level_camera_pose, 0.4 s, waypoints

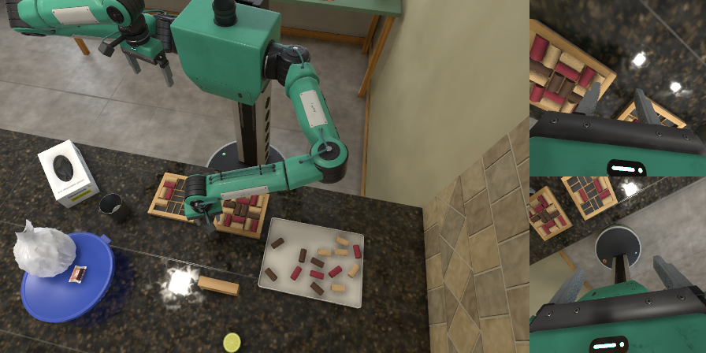R -326 615 694, 0 100 0, -89 0 45, 110. L -188 950 374, -2 100 -2, -97 -2 -23, 54. Base. Camera 1049, 0 87 50, 100 0 0
R418654423500600500411500545110 L453737344498600498403498477054 B500500500

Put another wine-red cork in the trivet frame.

R419654423500600500411500545110 L486738326499600498416498446054
